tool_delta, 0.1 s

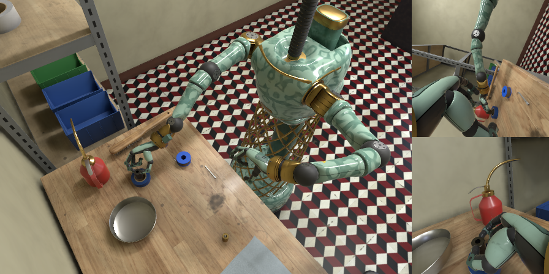R -223 814 432, -14 54 -83, -99 0 16, 10, tips 15 23 91, 15 53 92, 5 38 53. L 91 713 397, -58 82 0, 53 37 -77, 41, tips 13 -3 97, 13 -76 99, 6 -36 63. Camera 865, 0 82 58, 100 0 0

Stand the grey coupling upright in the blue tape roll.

R498500501499500499490t499506498i501493497m500500500 L500500500500500500499t500500500i500500500m500500499
